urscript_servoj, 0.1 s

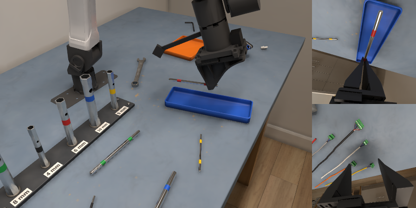R joints 1 26 74 82 90 2, 398 -294 117, -2 1 -100, 2 100 1, 75. L joints -18 7 107 45 89 -2, 390 405 75, 34 9 -93, -27 96 0, 5. Camera 618 -97 428, -49 63 -60, 80 60 -3
servoj([0.0108, 0.4539, 1.2859, 1.4242, 1.5642, 0.0306]) # right
rq_move(0) # right
servoj([-0.3109, 0.1263, 1.8738, 0.7787, 1.5563, -0.0320]) # left
rq_move(239) # left

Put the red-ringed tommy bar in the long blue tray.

servoj([-0.3360, 0.1371, 1.8652, 0.7718, 1.5489, -0.0490]) # left
rq_move(255) # left
